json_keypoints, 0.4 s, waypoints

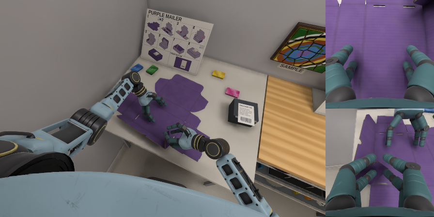R 353 40 907, 28 80 -53, 95 -32 2, 11, tips 19 -14 131, 19 13 131, -19 15 131, -19 -15 131. L 480 133 847, -20 -60 -77, -95 33 0, 100, tips 19 58 131, 19 -58 131, -19 -57 131, -19 58 131. Base. Head 13 59. Camera 112 14 1514, 51 12 -85, 23 -97 0
{"right": {"points": [318.8, -55.9, 970.1, 338.1, 45.1, 906.3, 367.6, 35.1, 906.9], "thumb": [18.8, -14.1, 131.0], "index": [18.6, 13.3, 131.3], "middle": [-18.6, 14.9, 131.1], "ring": [-18.6, -14.9, 131.1]}, "left": {"points": [504.9, 205.3, 939.9, 423.8, 152.4, 847.1, 537.1, 113.5, 847.5], "thumb": [18.6, 57.8, 131.2], "index": [18.6, -58.2, 131.1], "middle": [-18.6, -57.3, 131.4], "ring": [-18.6, 58.4, 130.9]}, "base": [0.0, 0.0, 0.000], "head": [0.235, 1.027]}

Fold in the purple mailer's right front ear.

{"right": {"points": [305.6, -9.2, 953.8, 324.7, 91.9, 890.1, 354.3, 81.4, 890.1], "thumb": [19.0, -14.0, 130.7], "index": [18.6, 13.7, 131.4], "middle": [-18.6, 14.1, 131.4], "ring": [-18.6, -13.9, 131.1]}, "left": {"points": [502.5, 205.1, 925.9, 420.5, 151.7, 834.2, 533.8, 112.6, 834.0], "thumb": [18.6, 57.9, 131.2], "index": [18.6, -58.4, 131.6], "middle": [-18.6, -29.0, 134.1], "ring": [-18.6, 23.8, 132.9]}, "base": [0.1, 0.0, 0.000]}
